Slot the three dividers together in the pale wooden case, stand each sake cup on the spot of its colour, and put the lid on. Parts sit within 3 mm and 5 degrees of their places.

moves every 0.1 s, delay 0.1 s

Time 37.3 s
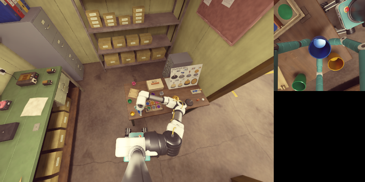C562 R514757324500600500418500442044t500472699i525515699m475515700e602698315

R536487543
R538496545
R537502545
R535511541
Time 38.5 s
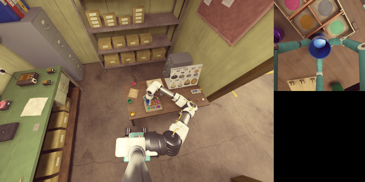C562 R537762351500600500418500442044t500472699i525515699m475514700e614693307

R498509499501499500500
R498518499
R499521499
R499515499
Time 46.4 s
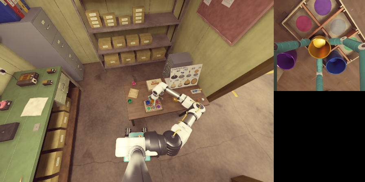C562 R552769354500600500414500449046t500471699i526515699m475514700e623685301

Rt500507498i489494497m511494497
Rt500503499i496498499m504498499
Rt500499500i501500500m499500500
R499498499t500499500i501501500m499501500
Rt500498500i502501500m498501500
R499496499t500498500i502501500m498501500
R499488499t500495500i505503500m494503500
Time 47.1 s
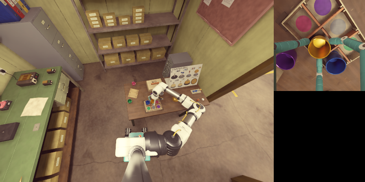C562 R552769354500600500414500449051t500468699i528516699m473516700e623685301

R496480499t500492501i507504500m492505500
R483472500
R468470500500501500500
R453475501
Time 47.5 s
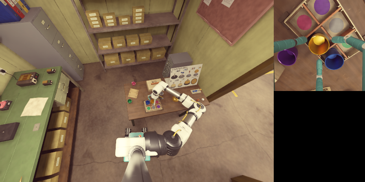C562 R550764354500600500414500450066t500460700i534520699m466520700e622684302

R445482501499502500500
R439490501499502500500
R437494501500503500500
R437497501
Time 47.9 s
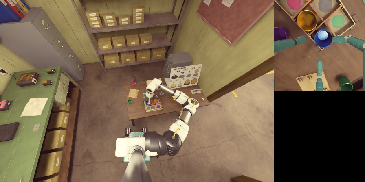C562 R530757355500600499413499451068t500460700i535520699m465520700e607686316

R437498501501502500500
R437499500500502500500
R437500501500503500500
R437501501
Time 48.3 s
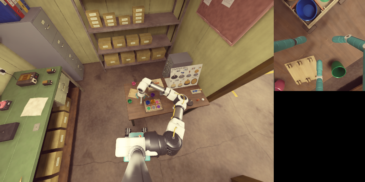C562 R509757355500600499411500454068t500460700i535520699m465520700e590689326

R438502501501502500500
R441506501501502500500
R446511501
R460515500
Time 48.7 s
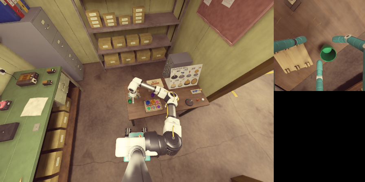C562 R491758356500600499410500456068t500460700i535520699m465521700e576691330

R474516499
R488511499
hold
hold
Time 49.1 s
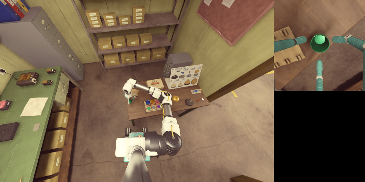C562 R481763356500600500410500457068t500460700i535520699m465521700e566693331

R499500499
hold
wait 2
R499510498500501500500t500503500i498499500m502498500
R500519498t500505500i496498500m504497500
